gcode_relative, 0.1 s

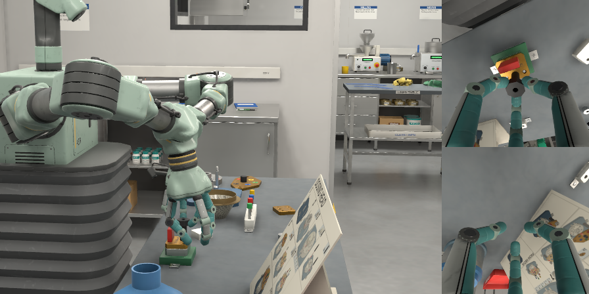R 426 -260 150, 21 -2 -98, 98 -1 21, 35, tips 0 -26 147, 22 13 147, -22 13 146. L 352 3 102, 0 0 -100, -15 99 0, 25, tips 0 21 146, 17 -11 146, -18 -8 146. Base. Camera 598 -1618 600, -9 98 -19, 100 9 0

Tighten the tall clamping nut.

T1 G91 G1 X0.0 Y0.0 Z0.0 A0.0 B0.0 C0.0 S35.0
T2 G91 G1 X0.0 Y0.0 Z0.0 A0.0 B0.1 C-11.9 S9.2
T2 M100 (thumb) 0.0 -2.3 -1.1
T2 M100 (index) -2.2 1.4 -2.5
T2 M100 (middle) 2.6 0.7 -2.1
